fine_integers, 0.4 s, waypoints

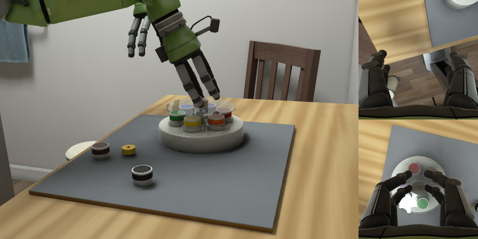R 554 81 107, 42 10 -90, 24 -97 0, 24, tips 18 -20 147, 18 20 146, -18 21 147, -18 -21 147. L 346 301 167, 11 -12 -99, -28 -96 9, 126, tips 18 74 147, 18 -74 147, -18 -74 147, -18 74 147. Base. Camera 771 -701 311, -32 90 -30, 94 33 -3
55437,8148,10696,-29914,-3629,-6798,2355,1842,-1996,14678,1842,1960,14633,-1842,2105,14674,-1842,-2129,14686,34622,30149,16655,30007,-4169,1854,12610,1843,7401,14657,1842,-7408,14653,-1842,-7408,14653,-1842,7408,14653,0,0,0

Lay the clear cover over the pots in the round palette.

55462,8199,9704,-29909,-3630,-6796,2391,1842,-2013,14682,1842,1993,14643,-1842,937,14295,-1842,-1006,14368,34620,30136,16661,30020,-4172,1859,12610,1842,7401,14657,1842,-7410,14652,-1842,-7410,14652,-1842,7409,14653,-5,-20,-1
